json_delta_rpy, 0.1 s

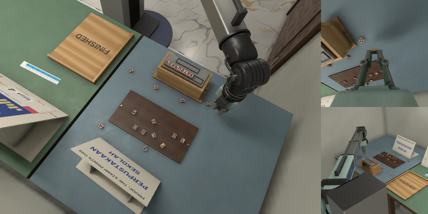R 686 -619 80, 0 0 -100, 93 -36 0, 15. Camera 603 -979 743, -13 36 -92, 86 50 7

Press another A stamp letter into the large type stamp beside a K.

{"arm": {"position": {"x": -6.9, "y": 3.5, "z": 5.6}, "rotation": {"roll": -0.1, "pitch": -0.2, "yaw": 6.9}, "grip": 0.00}}
